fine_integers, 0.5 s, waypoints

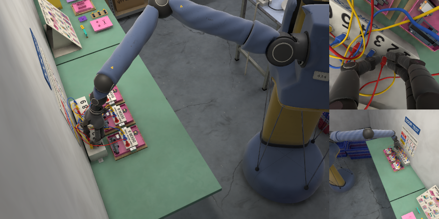R 408 -1115 86, 24 -32 -92, 50 85 -16, 13, tips 0 -19 175, 15 13 174, -15 19 176. Base. Camera 1211 -521 1375, -61 -15 -78, -14 99 -8
40777,-111521,8565,6947,27114,-3620,1305,0,-1945,17474,1517,1340,17416,-1517,1881,17639,0,0,0

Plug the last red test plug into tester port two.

38230,-107845,16565,6984,27188,-3550,6526,0,-5116,17674,1517,3251,17765,-1517,3687,17777,1,-11,2
